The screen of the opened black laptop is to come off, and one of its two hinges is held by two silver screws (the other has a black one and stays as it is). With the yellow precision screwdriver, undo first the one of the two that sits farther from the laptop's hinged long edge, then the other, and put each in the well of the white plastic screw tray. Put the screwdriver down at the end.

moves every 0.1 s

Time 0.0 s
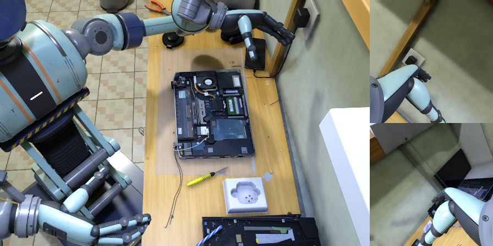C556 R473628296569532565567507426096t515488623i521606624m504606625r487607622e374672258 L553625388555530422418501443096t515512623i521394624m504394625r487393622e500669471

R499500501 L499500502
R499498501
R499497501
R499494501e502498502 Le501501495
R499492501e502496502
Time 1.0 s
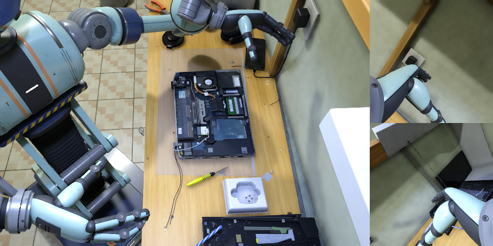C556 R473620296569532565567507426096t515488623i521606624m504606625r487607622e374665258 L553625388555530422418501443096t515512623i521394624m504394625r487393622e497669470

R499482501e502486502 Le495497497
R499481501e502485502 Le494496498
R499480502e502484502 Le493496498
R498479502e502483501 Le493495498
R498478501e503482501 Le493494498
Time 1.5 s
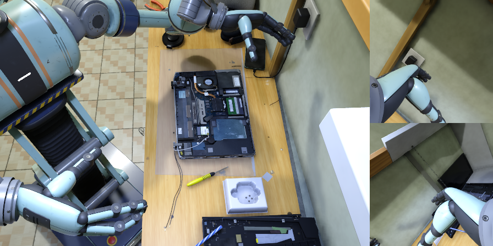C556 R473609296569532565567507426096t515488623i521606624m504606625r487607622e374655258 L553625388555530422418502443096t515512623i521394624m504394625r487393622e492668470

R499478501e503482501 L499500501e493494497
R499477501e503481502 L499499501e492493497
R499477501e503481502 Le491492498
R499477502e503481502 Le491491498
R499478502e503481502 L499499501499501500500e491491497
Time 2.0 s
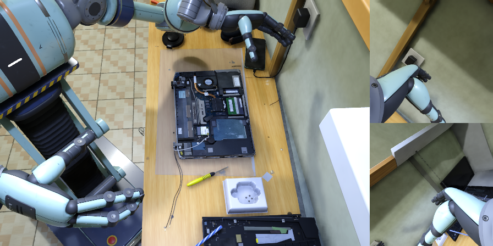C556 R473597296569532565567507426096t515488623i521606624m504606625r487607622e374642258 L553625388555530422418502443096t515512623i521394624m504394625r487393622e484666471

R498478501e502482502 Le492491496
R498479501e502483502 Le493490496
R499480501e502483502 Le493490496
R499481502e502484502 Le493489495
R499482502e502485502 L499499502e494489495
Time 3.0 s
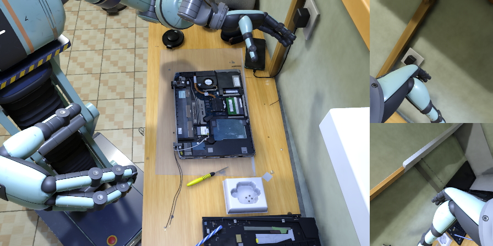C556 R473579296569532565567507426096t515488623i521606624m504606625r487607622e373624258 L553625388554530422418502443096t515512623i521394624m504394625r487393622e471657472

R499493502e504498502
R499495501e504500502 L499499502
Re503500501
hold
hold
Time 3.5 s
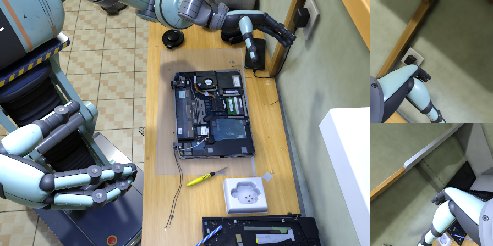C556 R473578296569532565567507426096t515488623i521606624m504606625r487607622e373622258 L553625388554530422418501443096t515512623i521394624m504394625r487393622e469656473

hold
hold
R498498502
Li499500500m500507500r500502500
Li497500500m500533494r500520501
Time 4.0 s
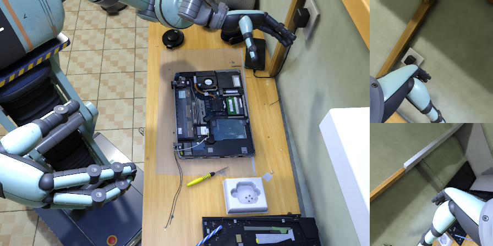C556 R473578296569532565567507426096t515488623i521606624m504606625r487607622e373622258 L553625388554530422418502443096t515512623i521394624m504398625r487395622e470656473

Li495500500m501556473r501552487
Li495500500m502552457r502563458
Lm502529460r502543447
Lm501509477r502515460
Lm501502491r501502485
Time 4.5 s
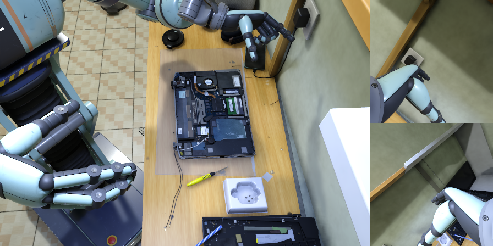C556 R473578296569532565567507426096t515488623i521606624m504606625r487607622e373622258 L553625388554530422418502443071t515512623i515395624m506456579r490460570e470656473

Lm500500494r500500494
Lr500500497
L498500501
L497502499501501500500i500503501
L496505496504504499500t500496501i500509502
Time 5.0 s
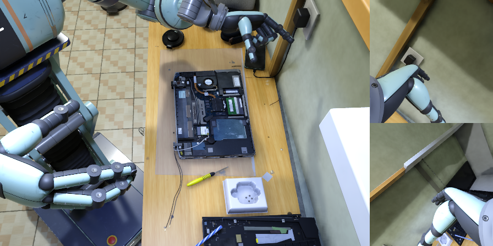C556 R473578296569532565567507426096t515488623i521606624m504606625r487607622e373622258 L552626387553531421417503445071t515512623i515396624m506456574r490460566e470656473

L494508492506507498500t500493501i500512501
L492512488508509498500t500490501i500513499
L490515486510511497500t500490500i500511493e511487505
L489516484511512497500t500491499i500510488
L488518483512513497500t500491495i501510485
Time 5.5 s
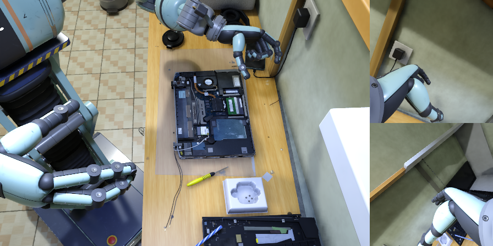C556 R473578296569532565567507426096t515488623i521606624m504606625r487607622e373622258 L547634378539543419408516464046t515498624i515417616m506456574r490460566e470651478

L489518482512513497500t500489488i501509489
L489517482512513497500t500488484i500504494
L488517482512513497500t500490487i500503498e524480498
L488518483512513497500t499498497i500501499
L489517483512513497500t500493500i501509498m500500499r500500498
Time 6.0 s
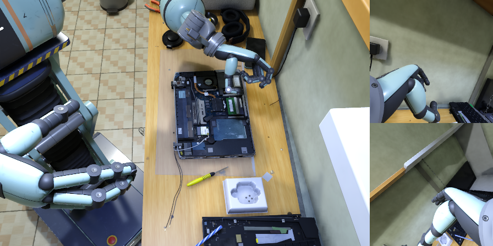C556 R473578296569532565567507426096t515488623i521606624m504606625r487607622e373622258 L541644368524559423404526490028t516484608i516424608m506456574r490460566e477641481

L488517483512513497500t500500499i500501500m500500501r500500499
L488517483512513497500t501498497
L488517482513513497500t501500498m500500501r500500501
L489517482513513497500t501497499i501504499m500500499r500500501
L488517481512513497500t500499499i500500501m500500499
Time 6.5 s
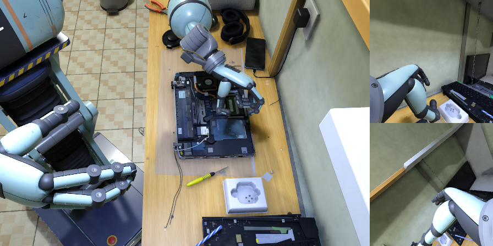C556 R473578296569532565567507426096t515488623i521606624m504606625r487607622e373622258 L534656356509576436408530524023t516480607i517428607m506456574r490460566e488634477

L488517482512513497500i500499500
L488517484512514497500
L489517486512514497500
L489516488512513497500
L490516490512512497500
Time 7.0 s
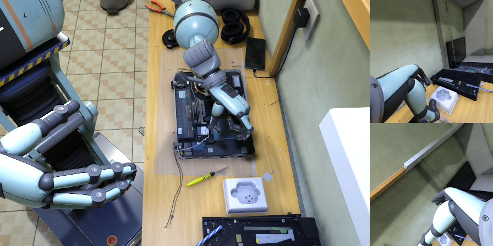C556 R473578296569532565567507426096t515488623i521606624m504606625r487607622e373622258 L528666348500589455419527553025t516481606i517425607m506456574r490460566e495634468

L490516492512513497500
L490516493512513497500
L490515493512513497500
L490515492512513497500
L490515492512513497500
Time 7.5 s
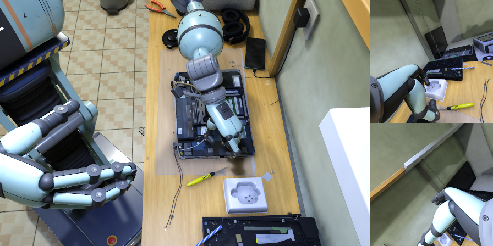C556 R473578296569532565567507426096t515488623i521606624m504606625r487607622e373622258 L523676343497597477437516576025t516481606i517425607m506456574r490460566e500635459

L490516492512512497500
L490516492512512497500e510506470
L491513493510511497500
L493510495508509498500
L494508497506507499500
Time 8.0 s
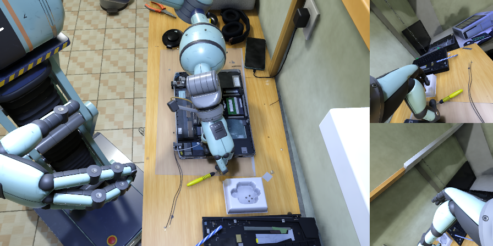C556 R473578296569532565567507426096t515488623i521606624m504606625r487607622e373622258 L519684340499600497455502589025t516481606i517425607m506456574r490460566e503636449

L495505498504504499500
L497502500502502499500
hold
hold
hold
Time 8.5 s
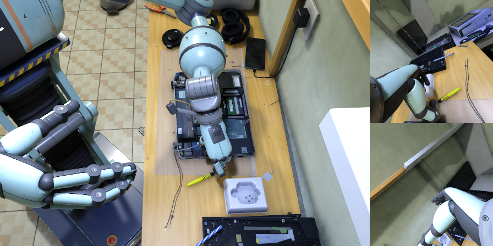C556 R473578296569532565567507426096t515488623i521606624m504606625r487607622e373622258 L518685339500600499458501591025t516481606i517425607m506456574r490460566e504637447

hold
hold
L498499502
hold
hold
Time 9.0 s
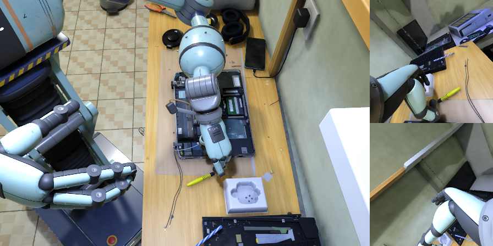C556 R473578296569532565567507426096t515488623i521606624m504606625r487607622e373622258 L518685340500600499457501591025t516481606i517425607m506456574r490460566e504637447

L499500501
L499503500t500498500i500504500
L499508498501500500500t501496500
L500516495i501505500
L500521494i501505500
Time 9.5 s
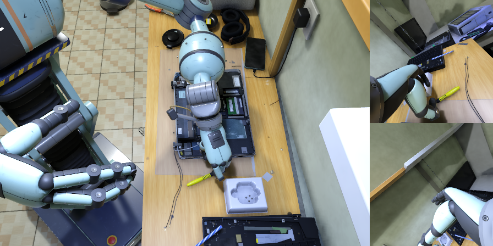C556 R473578296569532565567507426096t515488623i521606624m504606625r487607622e373622258 L518689338500600500458500591020t517478606i517429607m506456574r490460566e503639445

L500523495
L500522497t500497500
L499520499
L499516500t500497500
L499511501t500499500i500503500
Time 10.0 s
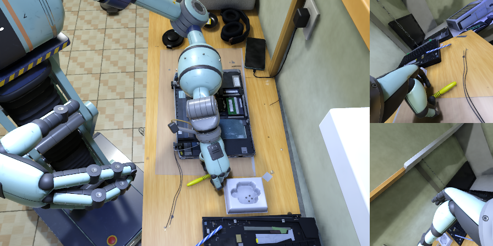C556 R473578296569532565567507426096t515488623i521606624m504606625r487607622e373622258 L519701337500600500458499591014t517474606i518433607m506456574r490460566e501644442

L499507500t500494498i501509497m500500498r500500497
L499503501t500499500i499500500m500500501r500499500
Li499497501m500500501r500500501
Li499495502
hold
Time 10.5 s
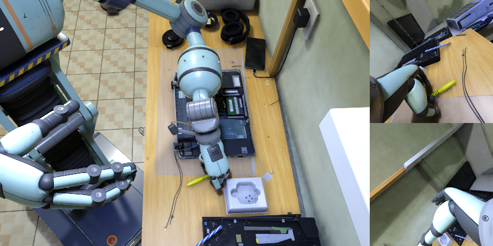C556 R473578296569532565567507426096t515488623i521606624m504606625r487607622e373622258 L519703336500600500458500591012t517472606i517434608m506456574r490460566e500645442

hold
L499501501
L499503501
L499505501
R499500501 L498499501
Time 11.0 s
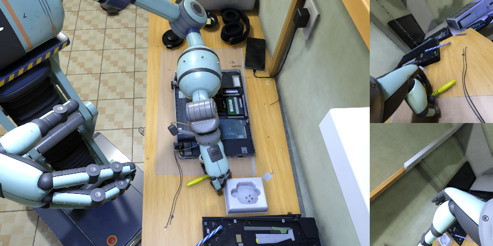C556 R473578296569532565567507426096t515488623i521606624m504606625r487607622e373622258 L519704336501600500457500591012t517472606i517433608m506456574r490460566e500645442

hold
hold
L500499501
hold
hold
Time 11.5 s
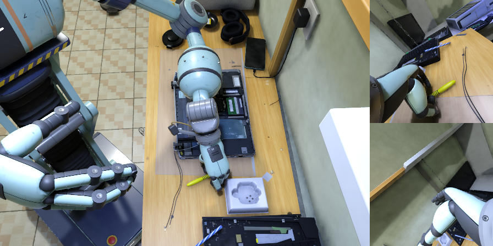C556 R473578296569532565567507426096t515488623i521606624m504606625r487607622e373622258 L519703336500600500458500591012t517472606i517433608m506456574r490460567e500645442

Lt500498501i500503500
Lt501496501i501505500
Lt501496500i501505500
Li501505500
Lt500498500i500505500
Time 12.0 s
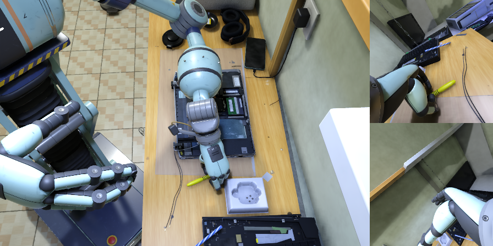C556 R473578296569532565567507426096t515488623i521606624m504606625r487607622e373622258 L519703336500600500458500591006t518468606i518439608m506456574r490460567e500645442

Li500505500
Lt500498500i501505500
Lt500497500i501505500
Lt500496500i501505500
Li500505500
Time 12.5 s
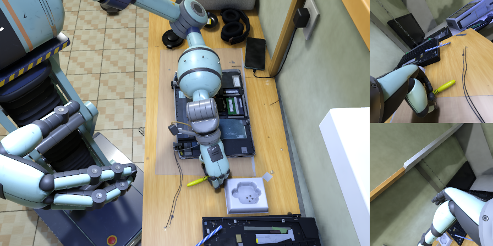C556 R473578296569532565567507426096t515488623i521606624m504606625r487607622e373622258 L519703336500600500458500591000t518465607i519446609m506456574r490460567e500645442

Lt500501499i500501499
Lt500499498i500503498m500500499r500500499
L499501501t501497497i501504497m500500497r500500497
Lt500497498
L498501501t501496499i501504498m500500497r500500497
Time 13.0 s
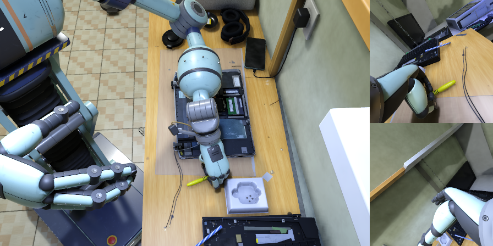C556 R473578296569532565567507426096t515488623i521606624m504606625r487607622e373622258 L519703336500600500458500591000t518465606i519447608m506456572r490460564e500645442

Lt500496499m500500497r500500497
Lm500500497r500500497
Lm500500497
Lm500500497r500499498
hold
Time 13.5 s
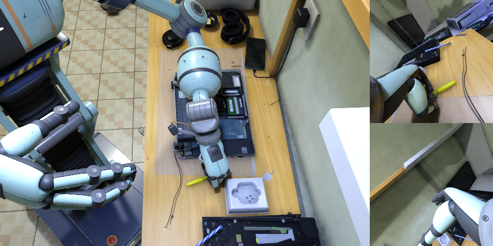C556 R473578296569532565567507426096t515488623i521606624m504606625r487607622e373622258 L519703336500600500458500591000t517465606i520448607m506456567r490460560e500645442

hold
L499499501
hold
hold
Lt500497499i500503499r500499499
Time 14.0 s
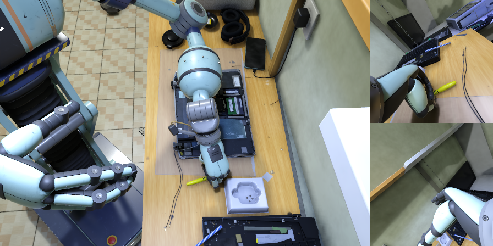C556 R473578296569532565567507426096t515488623i521606624m504606625r487607622e373622258 L519703336500600500458500591000t518463605i520450606m506456566r490459560e500645442

hold
Lt500498499i500501499
Lt500502500i499495501m500500502r500501503
Lt500506501i498489501r500501505
Lt500508502i498487501m500500507r500501506
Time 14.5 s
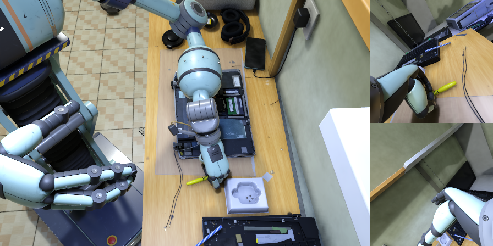C556 R473578296569532565567507426096t515488623i521606624m504606625r487607622e373622258 L519703336500600500458500591001t517466606i519443607m506456568r490459562e500645442

Lt500506501r500501505
Lm500500505
hold
hold
hold
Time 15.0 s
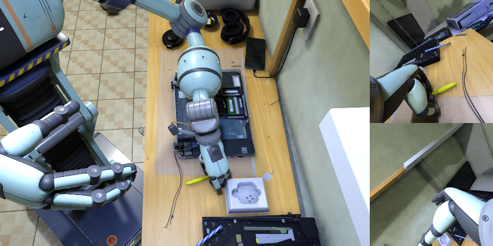C556 R473578296569532565567507426096t515488623i521606624m504606625r487607622e373622258 L519703336500600500458500591008t517470606i518436608m506457574r490460566e500645442

hold
hold
L498500502500502500500
L498502504500504500500
L498503504500503500500
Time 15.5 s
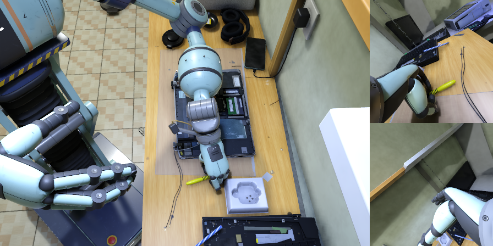C556 R473578296569532565567507426096t515488623i521606624m504606625r487607622e373622258 L519704337500600500461500592008t517470606i518436608m506457574r490460566e500644443

L498504502500502500500
L498504501
L498504501
L499504501
R499500501 L498499501
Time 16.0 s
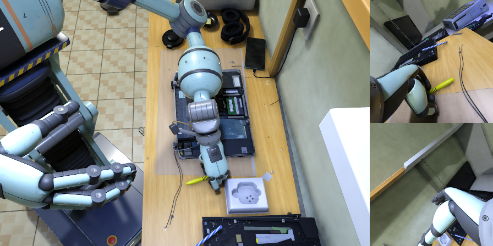C556 R473578296569532565567507426096t515488623i521606624m504606625r487607622e373622258 L518705337500600500462500592008t517470606i518437607m506457574r490460566e500645443

R499500501
Li500500501
L500499501
hold
hold
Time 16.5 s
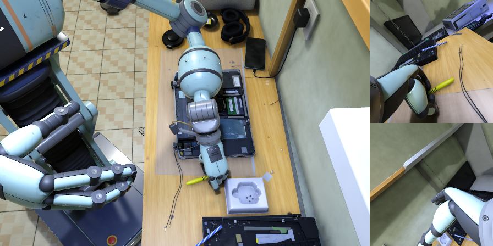C556 R473578296569532565567507426096t515488623i521606624m504606625r487607622e373623258 L518705337500600500462500592008t517470606i518437608m506457574r490460566e500645443

hold
Lt500499500i500501500
Lt500495500i500505500
hold
Li501505500
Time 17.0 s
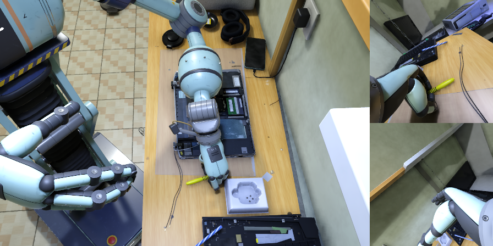C556 R473578296569532565567507426096t515488623i521606624m504606625r487607622e373623258 L518705337500600500462500592002t517466606i518441608m506457574r490460566e500645443

Lt500498500i501505500
Lt500499500i500503500
L498500501t500501499i500502499r500500499
Lt501499498i501503498m500500497r500500497
hold
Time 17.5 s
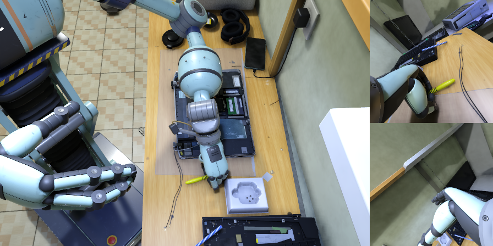C556 R473578296569532565567507426096t515488623i521606624m504606625r487607622e373623258 L518705337500600500462500592001t518466606i519443608m507456572r490460564e500645443

L499501501t501496498i501504498m500500497r500500497
Lm500500497r500500497
Lm500500497r500500497
Lm500500497r500499498
Lt500497499r500499498
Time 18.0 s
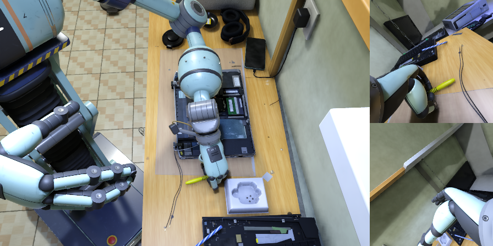C556 R473578296569532565567507426096t515488623i521606624m504606625r487607622e373623258 L518705337500600500462500592001t518466606i519443607m507456568r490459560e500645443

hold
hold
L499497501
L499495501
L499490501t500496499
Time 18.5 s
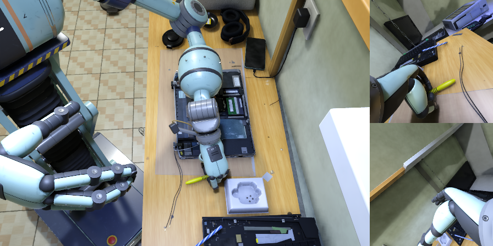C556 R473578296569532565567507426096t515488623i521606624m504606625r487607622e373623258 L518704337500600500462499592000t518465606i519444607m507456567r490459559e500645443

L498484501i500504498m500499499
L498481501499499500500t500495498i500505498m500499498r500499499
L499482501498497501500t501495498i501506498r500499498
L499485501496494502500t500494497i501506497m500500498
L499489501495491504500i501506497m500500498r500499498
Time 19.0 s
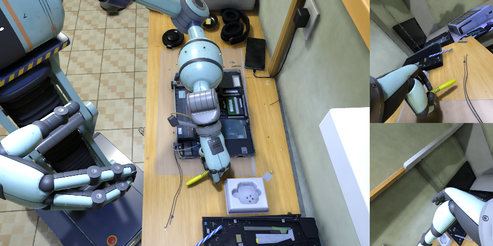C556 R473578296569532565567507426096t515488623i521606624m504606625r487607622e373623258 L518695337498600496456503590000t518465606i519444608m507456565r490458558e501642445

L498493500493488505500
L498495500491486505500
L497496499491486505500
L497496500491486505500
L497496500491486505500
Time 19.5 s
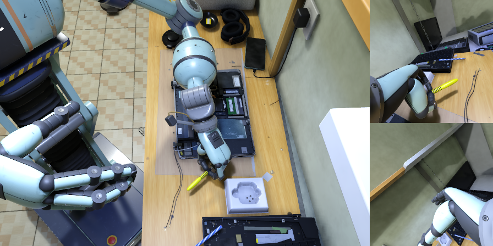C556 R473578296569532565567507426096t515488623i521606624m504606625r487607622e373623258 L517693336491597478433510574000t518465606i519444608m507456564r490457556e497647449

L498496500492486505500
L498496499491486506500
L497496499491486506500
L497497500491486505500
L497496500491486505500
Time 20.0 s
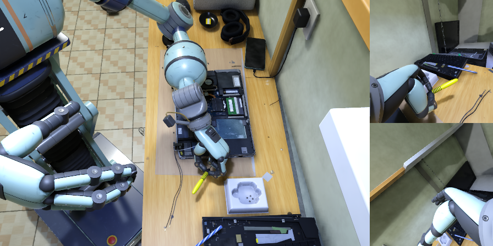C556 R473578296569532565567507426096t515488623i521606624m504606625r487607622e373623258 L516691334489591460415512551000t517465606i519444608m507456564r490457556e490654451

L497496500492486505500
L497496499492486505500
L497496499491486505500
L497497499491485505500e485517487
L497497499491485505500
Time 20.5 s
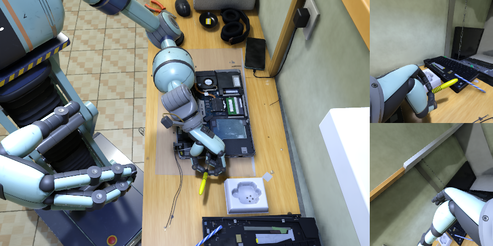C556 R473578296569532565567507426096t515488623i521606624m504606625r487607622e373623258 L516689333493582443403509524000t517465606i519444608m507456564r490457556e480663449

L496496499491486505500
L496497500492487505500
L497498500492487505500
L498501501493489504500
L497505502495492503500
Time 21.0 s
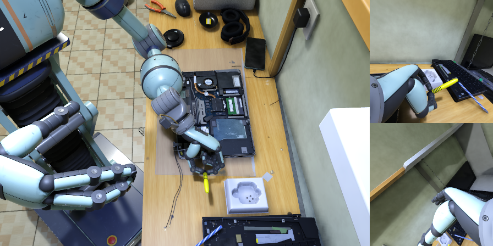C556 R473578296569532565567507426096t515488623i521606624m504606625r487607622e373623258 L515688332501572431400501500000t517465606i519444608m507456564r490457556e469671446

L498508503497495502500
L498510505499497501500
L499507509501499500500
L498504511504500500500
L498498513508500500500
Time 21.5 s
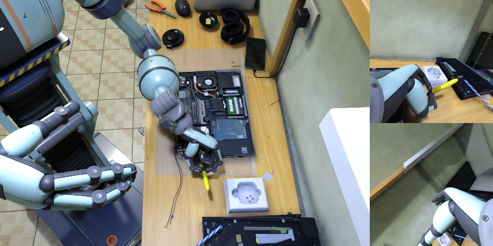C556 R473578296569532565567507426096t515488623i521606624m504606625r487607622e373623258 L514692335502573432400500496000t517465606i519444608m507456564r490457556e465672447

L499493514512500500500
L499490514514500500500e523492489
L498491514516500501500
L498491514517500501500
L498492513517500501500
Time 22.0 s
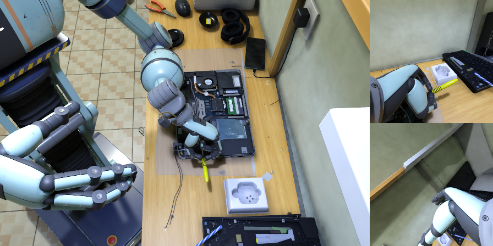C556 R473578296569532565567507426096t515488623i521606624m504606625r487607622e373623258 L514688344502590457400500496000t517465606i519444608m507456564r490457556e473668445

L499495511517500501500
L499496510517501501500
L499497508518501500500
L499497507517500500500t501494498i501507496m500499499r500500499
L499498506515499501500
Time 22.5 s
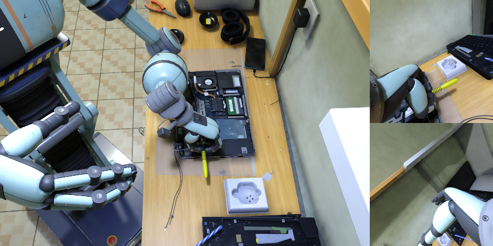C556 R473578296569532565567507426096t515488623i521606624m504606625r487607622e373623258 L514687350501599487400500496000t518465606i519444608m507455563r490457556e481666436

L499498505513500501500
L499498504510500500500
L499499503506500500500
hold
hold
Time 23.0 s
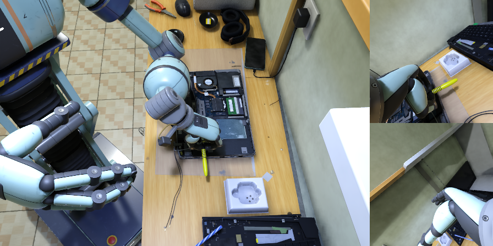C556 R473578296569532565567507426096t515488623i521606624m504606625r487607622e373623258 L514687351500600500400500497000t518465606i519445608m507455563r490457556e484665430

hold
hold
hold
hold
hold
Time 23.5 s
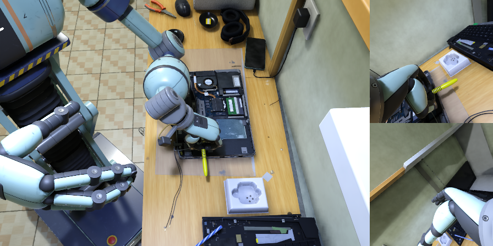C556 R473578296569532565567507426096t515488623i521606624m504606625r487607622e373623258 L514687351500600500400500497000t518465606i519445608m507455563r490457556e483665430

L499500496
L500500491
L502501483
L503502476
L503504474e504496468
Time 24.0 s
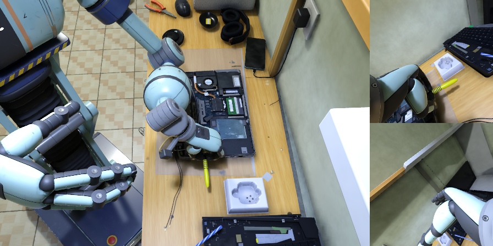C556 R473578296569532565567507426096t515488623i521606624m504606625r487607622e373623258 L515688342500600500400500497000t518465606i519445608m507455563r490457556e483665423

L502507476
L501511481
L500516486
L500517491
L500516495
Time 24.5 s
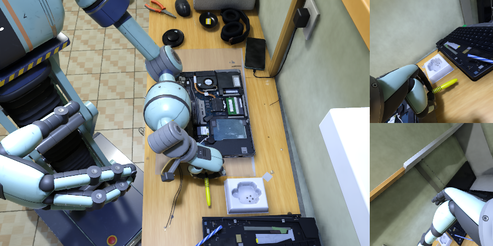C556 R473578296569532565567507426096t515488623i521606624m504606625r487607622e373623258 L516696334500600501400500497000t518465606i519445608m507455563r490457556e482666415

L499514498
L499512500
L499511501
L499509501
L499506501
